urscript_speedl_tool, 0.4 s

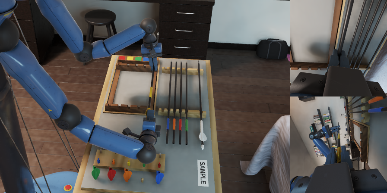R 39 1056 1253, 8 -1 100, 0 100 1, 16. L 59 1055 1613, 14 99 -1, 99 -14 -9, 8. Base. Camera 1229, 1 61 79, 100 -1 0

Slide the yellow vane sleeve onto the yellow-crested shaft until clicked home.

speedl(in_tool([0.000, -0.001, 0.014, 0.00, 0.00, 0.00]), a=5) # right
rq_move(255) # right
speedl(in_tool([0.000, 0.000, 0.000, 0.00, 0.00, 0.00]), a=5) # left
rq_move(255) # left
set_base([0.000, 0.000, 0.000])
